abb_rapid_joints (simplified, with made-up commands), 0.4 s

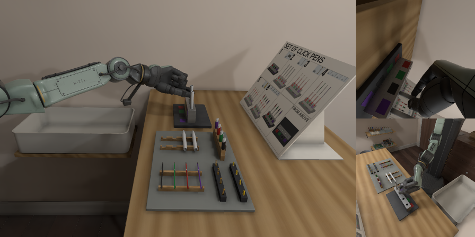R joints -25 16 83 -24 -27 -52, 768 235 922, 86 -39 -34, 42 91 2, 0, tips 20 44 149, 22 69 150, 8 53 81, -13 50 72. Torso joints 662. Camera 544 -578 1225, 20 88 -43, 98 -21 3
MoveAbsJ [-25.0,16.3,83.3,-23.7,-26.9,-52.3], v10, fine, tool0;
g_MoveTo 0.0;
Set_thumb [20.1,43.7,148.7];
Set_index [21.5,69.3,149.9];
Set_middle [8.2,53.1,81.3];
Set_ring [-13.5,49.6,72.4];
Set_torso [662.1];

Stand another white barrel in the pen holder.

MoveAbsJ [-25.1,16.1,82.4,-24.5,-25.9,-51.4], v20, fine, tool0;
Set_thumb [20.5,47.6,147.7];
Set_index [21.9,65.7,148.8];
Set_middle [8.2,53.1,81.4];
Set_ring [-13.5,49.6,72.5];
